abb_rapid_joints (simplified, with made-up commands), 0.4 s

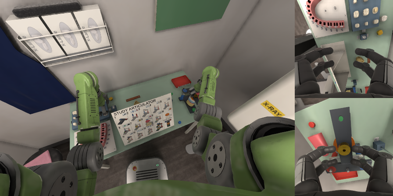R joints 29 29 25 41 39 -113 -82, 578 -463 944, 6 0 -100, 1 100 0, 34, tips 19 -25 130, 18 25 130, -18 24 130, -18 -24 130. L joints 3 -28 91 51 117 151 -64, 463 219 1066, 0 0 -100, 100 4 0, 49, tips 18 32 130, 18 -32 131, -18 -32 130, -18 32 131. Torso joints 832. Base. Head -7 56. Camera 105 -10 1667, 56 -7 -83, -12 -99 0
T_ROB_R: MoveAbsJ [29.0,29.4,25.3,40.8,38.8,-112.5,-81.8], v10, fine, tool0;
T_ROB_R: g_MoveTo 34.1;
T_ROB_R: Set_thumb [18.8,-25.0,130.4];
T_ROB_R: Set_index [18.4,25.1,130.4];
T_ROB_R: Set_middle [-18.4,24.0,130.3];
T_ROB_R: Set_ring [-18.4,-24.4,130.4];
T_ROB_L: MoveAbsJ [3.2,-27.7,90.8,51.2,116.8,151.4,-63.9], v10, fine, tool0;
T_ROB_L: g_MoveTo 48.5;
T_ROB_L: Set_thumb [18.2,32.4,130.2];
T_ROB_L: Set_index [18.4,-32.1,130.6];
T_ROB_L: Set_middle [-18.4,-31.8,130.4];
T_ROB_L: Set_ring [-18.4,32.0,130.5];
Set_torso [832.4];
Set_base [0.0,0.0,0.0];
Set_head [-6.9,55.7];

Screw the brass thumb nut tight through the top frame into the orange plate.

T_ROB_R: MoveAbsJ [28.9,30.0,22.5,44.0,43.8,-118.0,-131.1], v40, fine, tool0;
T_ROB_R: g_MoveTo 33.8;
T_ROB_R: Set_index [18.4,25.0,130.8];
T_ROB_R: Set_middle [-18.4,23.6,129.9];
T_ROB_R: Set_ring [-18.4,-24.6,130.4];
T_ROB_L: Set_index [18.4,-32.2,130.5];
T_ROB_L: Set_middle [-18.4,-31.8,130.3];
T_ROB_L: Set_ring [-18.4,31.7,130.4];
Set_base [0.1,0.0,0.0];
